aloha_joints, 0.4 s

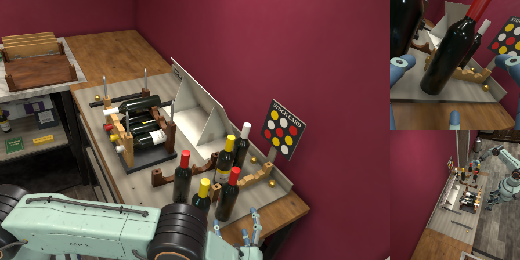R joints 39 70 73 -100 -101 121, 548 -148 103, 41 91 1, 91 -41 1, 120, tips 0 -68 147, 60 34 146, -59 34 146. Torso joints 311. Base. Camera 127 -448 868, 44 62 -65, 86 -49 11
[0.672, 1.216, 1.270, -1.747, -1.759, 2.120, 0.85, 0.000, -0.068, 0.147, 0.060, 0.034, 0.146, -0.059, 0.034, 0.146, 0.311, 0.000, 0.000, 0.000]

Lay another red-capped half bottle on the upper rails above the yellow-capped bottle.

[0.650, 1.213, 1.286, -1.733, -1.738, 2.116, 0.85, 0.000, -0.068, 0.147, 0.060, 0.034, 0.146, -0.059, 0.034, 0.146, 0.311, 0.000, 0.000, 0.001]
